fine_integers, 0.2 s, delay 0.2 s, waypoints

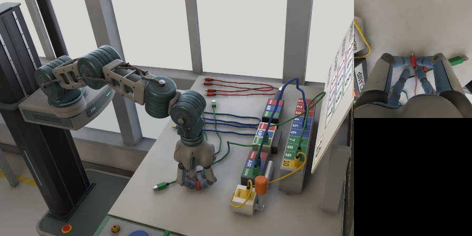R 676 -237 880, -3 8 -100, -89 45 6, 28, tips 0 -24 157, 24 0 157, 0 24 157, -24 0 158. Base. Camera 983 -901 1634, -37 72 -59, 92 38 -12
67610,-23684,87954,-16288,26622,1282,2845,0,-2373,15741,2399,0,15738,0,2372,15743,-2400,0,15758,0,0,0

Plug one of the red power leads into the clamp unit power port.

67634,-23705,87994,-16277,26629,1285,1711,0,-1872,15741,1899,0,15738,0,1872,15744,-1900,0,15758,63,0,0
